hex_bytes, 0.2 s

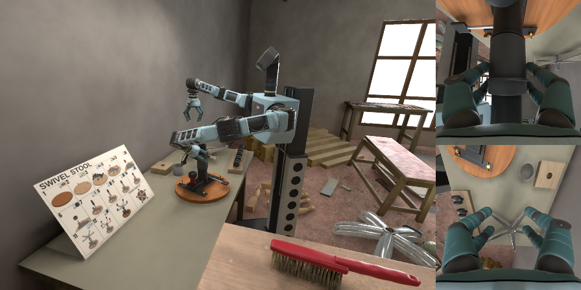R -149 307 1348, 0 100 0, -98 0 20, 51, tips 19 -34 131, 19 34 131, -19 34 131, -19 -34 131. L -81 470 1109, 49 64 59, -78 0 63, 55, tips 19 34 131, 19 -37 131, -19 -37 131, -19 34 131. Base. Camera 670, 1 34 94, 100 -2 0

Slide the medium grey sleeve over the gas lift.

82982E85480480381D8B780080080080080080080080080080080080080080080080080080087F80283A80880D78E80C80D79C81280D84D80D800800800
